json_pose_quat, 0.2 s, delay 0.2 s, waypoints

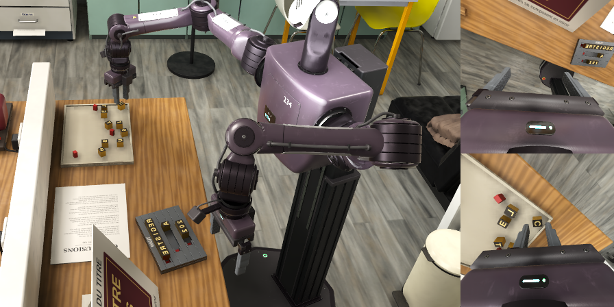R 382 -617 877, 0 1 -100, -91 -42 0, 33. L 457 331 1126, 0 0 -100, 0 -100 0, 110. Base. Camera 881 973 2029, -41 -65 -64, -89 45 10
{"right": {"position": [0.382, -0.617, 0.877], "rotation": [0.001, -0.843, 0.537, 0.003], "gripper": 0.033}, "left": {"position": [0.457, 0.331, 1.126], "rotation": [0.001, -1.000, 0.000, 0.001], "gripper": 0.110}, "base": [0.000, 0.000, 0.000]}

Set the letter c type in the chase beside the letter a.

{"right": {"position": [0.382, -0.617, 0.875], "rotation": [0.000, -0.847, 0.532, 0.003]}, "left": {"position": [0.456, 0.331, 1.127]}}
